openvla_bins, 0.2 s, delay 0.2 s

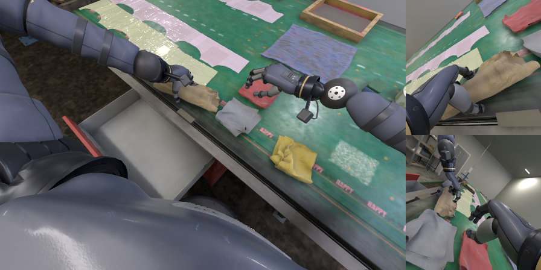R 166 -152 544, -42 7 90, -64 -74 -24, 21, tips 15 29 124, 23 65 125, 6 65 125, -10 40 66, -21 39 60. L -74 -167 632, 5 45 89, -46 80 -38, 74, tips 15 -2 124, 24 -91 126, 6 -91 126, -10 -40 66, -22 -39 60. Base. Head 22 62. Camera 1347, 0 -47 -88

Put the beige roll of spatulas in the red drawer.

128 128 128 128 128 128 55 128 128 128 128 128 128 128 128 128 128 128 128 128 128 128 128 128 128 128 128 128 129 128 122 128 128 134 128 128 134 128 128 128 128 128 128 128 128 128 128 128 128
